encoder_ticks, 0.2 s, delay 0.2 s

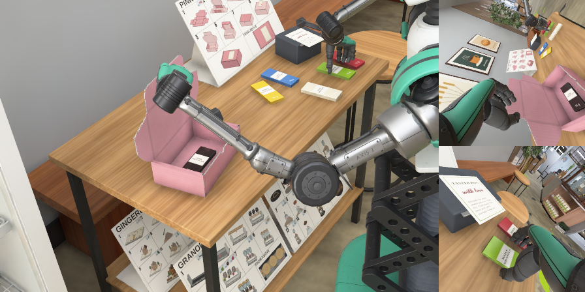R joints 91 93 -107 127 54 -101 149, 307 -462 32, 0 -1 -100, -34 -94 1, 64, tips 15 8 125, 21 86 126, 4 86 125, -13 87 121, -28 89 109. L joints 66 28 -11 75 86 -89 -83, 639 189 292, 51 -34 -79, 15 94 -31, 22, tips 15 -28 124, 21 -65 125, 4 -65 125, -12 -67 122, -28 -68 109. Torso joints 207. Base. Camera 213 1254 1040, 22 -75 -62, -97 -24 -6
3078,3111,829,3493,2659,901,3740,64,15,8,125,21,86,126,4,86,125,-13,87,121,-28,89,109,2799,2364,1923,2897,3031,1034,1105,22,15,-28,124,21,-65,125,4,-65,125,-12,-67,122,-28,-68,109,207,0,0,2048

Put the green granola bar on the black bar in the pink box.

3065,3103,821,3485,2651,917,3750,64,15,8,125,21,86,126,4,87,125,-13,87,121,-28,90,109,2799,2364,1923,2897,3031,1034,1105,22,14,-28,124,21,-65,125,4,-65,125,-12,-66,122,-28,-68,109,207,0,0,2048
